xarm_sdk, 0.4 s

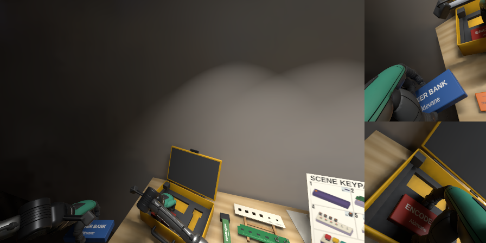R 559 -57 837, -1 1 -100, 71 -70 -1, 59, tips 15 9 124, 23 83 126, 7 83 125, -10 43 56, -22 41 51. L 498 209 933, 0 1 -100, -97 23 0, 35, tips 15 -12 124, 15 -80 125, 6 -45 63, -10 -43 56, -22 -42 51. Base. Camera 117 -23 1423, 93 -25 -28, -25 -97 1
right.set_servo_cartesian([559.0, -57.3, 836.8, -179.5, 0.0, 45.3])
right.set_gripper_position(520)
right.move_thumb(15.1, 9.5, 124.4)
right.move_index(23.4, 83.2, 125.8)
right.move_middle(7.0, 83.1, 125.4)
right.move_ring(-10.3, 42.9, 55.7)
right.move_little(-21.9, 41.4, 51.1)
left.set_servo_cartesian([497.7, 209.4, 933.2, -180.0, 0.8, -103.4])
left.set_gripper_position(313)
left.move_thumb(14.5, -12.4, 124.2)
left.move_index(15.0, -80.1, 125.4)
left.move_middle(6.0, -45.3, 62.6)
left.move_ring(-10.0, -43.0, 55.6)
left.move_little(-22.0, -41.8, 50.6)
base.move(0.0, 0.0, 0.0)

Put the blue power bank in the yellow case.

right.set_servo_cartesian([553.1, -60.9, 892.4, -179.5, -0.1, 48.1])
right.set_gripper_position(578)
right.move_thumb(15.1, 7.3, 124.4)
right.move_index(23.4, 86.2, 125.8)
right.move_middle(6.0, 87.4, 125.4)
right.move_ring(-10.2, 40.5, 63.6)
right.move_little(-21.4, 39.7, 55.9)
left.set_servo_cartesian([499.5, 206.4, 935.0, -179.9, 0.8, -103.9])
left.set_gripper_position(178)
left.move_thumb(15.8, -27.0, 122.5)
left.move_index(16.2, -66.8, 124.3)
left.move_middle(6.0, -45.3, 62.5)
left.move_ring(-10.2, -43.2, 55.5)
left.move_little(-21.6, -41.8, 50.5)
